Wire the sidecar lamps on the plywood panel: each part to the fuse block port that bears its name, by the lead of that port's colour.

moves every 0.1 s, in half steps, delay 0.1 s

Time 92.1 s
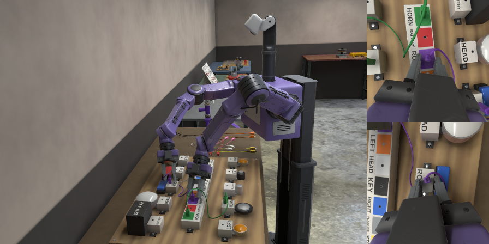C517 R478674601505585447400500492032e512600701 L503673562475581447409500542032e559566555

R497464506497496503500 L502428513506502514500e554462479
R499444507496494504500 L504392517508504521500e582452469
R501414511493494507500e490458537 L504376520508512518500e598452467
R501394517492494509500 L507386520506520505500e589464473
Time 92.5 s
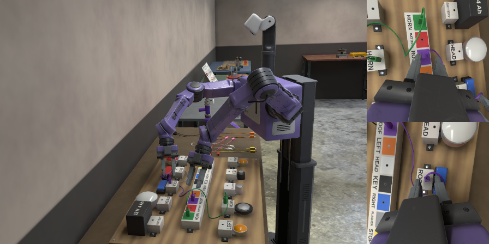C517 R477665602504584446401498489032e511595705 L504657564465580452411489545032e572558551

R500388538502496507500 L505418518502530489500e570480480
R504400561517500502500 L504446514500536476500e547494484
R508438580535508497500 L503468511501540469500e535504483
R511474589548516492500 L505474510507542469500e531514477
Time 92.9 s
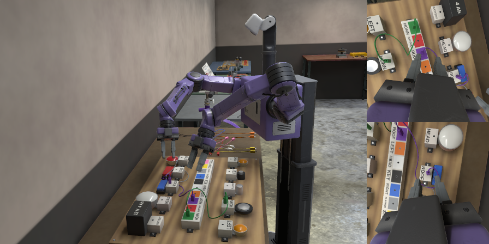C517 R478647612502587452401495489032e511582713 L504645567465585460422497562032e583556547

R513506590558524490500 L506476511510544471500e534522471
R514516589560528490500 L506476511514546475500e534530469
R514520586561530493500 L505476513516548477500e532536467
R514518589561530496500 L504474514517552481500
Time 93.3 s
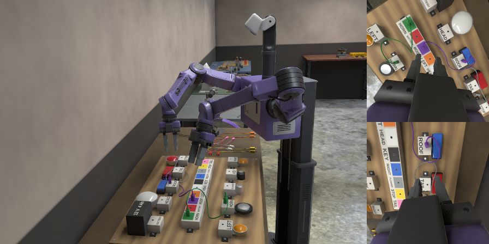C517 R481649627502599484400502504032e514572710 L506640570471593476442503582032e589561541

R514516591561532499500 L504474517518554484500
R514516594559534497500 L505472515516558488500
R516516596557536497500 L505472515514560488500
R517516597556538494540 L505472513511564491540
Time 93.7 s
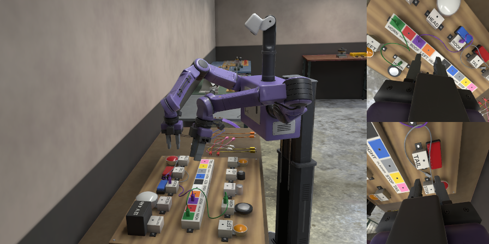C517 R483651644504598519403499525032e518567703 L506635572474597496474497597032e594567537

R522514601553540492540e509502473 L504472514507566493540e506526487
R523516602549542488540e501510484 L505472515505568494540
R526516605542542481522e494512503 L506472514501570496522
R528516603533542476500e488514516 L506470514498572496500
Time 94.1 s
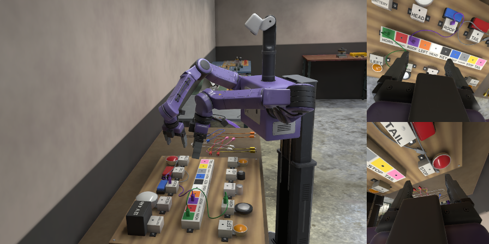C517 R487654661518588544412495547094e519568700 L507630575480597510516494599094e595571535

R526516594522534476500e486510528 L506466514496570499500
R522514580515526481500e486508533 L506462514494566500500
R516512560509516487500 L506462514493552502500
R512506538505510491500 L505466510494536503500
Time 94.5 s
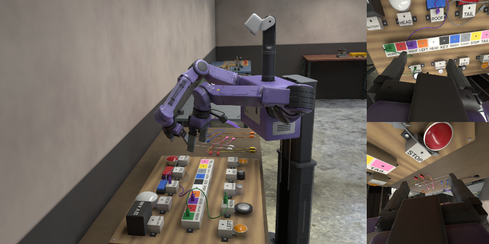C517 R492656676537580548421499562094e517569706 L508624577484598514554497584094e594571535

R505502518 L503476506496518504500
R502500507
R500500500501500499500
R500500500
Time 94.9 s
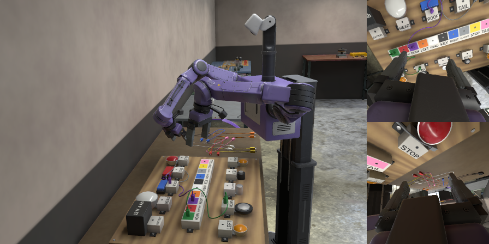C517 R492657679539578548422500563094e516569707 L509621578484598513560499580094e594570536

hold
B499500500
B491500500
B476500500
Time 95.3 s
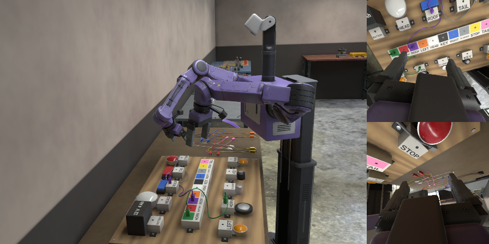C517 R493657679540578548422500563094e517569707 L509621578484598513560499580094e595570536

L506498503500500500500 B460500500
L513494504 B448500500
B443500500
B444500500
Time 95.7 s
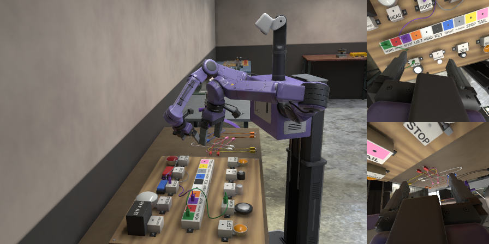C517 R512656683540578548422500563094e536569710 L529621582484598513560499580094e613570539

B453500500
B468500500
R493504499 B486500500
B497500495
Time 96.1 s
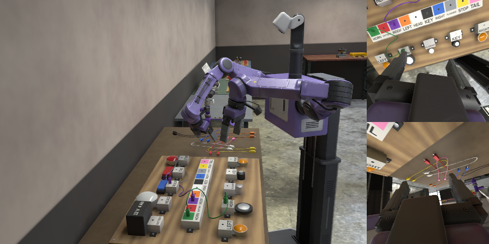C517 R527656685539578548422500563094e550569713 L543620584483598513560499580094e627570542

B501500487
B501500476
L502498504 B501500466
R504498504 B500500457
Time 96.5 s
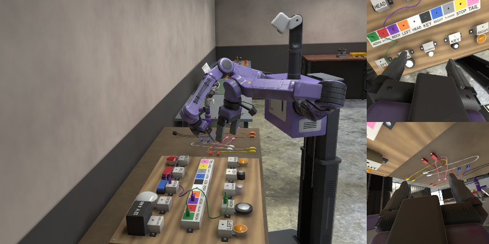C517 R526657692542578546426500567094e552569718 L537621590485598515565499576094e619570543

R502500504 B499500449
B500500441
L499500501 B500500433
B500500427
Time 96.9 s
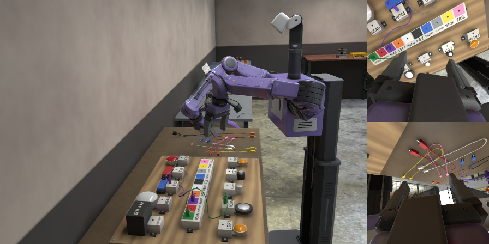C517 R531657710549578539438500578094e560569732 L525621608487598517576499565094e599570549

B500500422
R503500503 L502498504 B500500418
B500500415
R501500501 B500500413
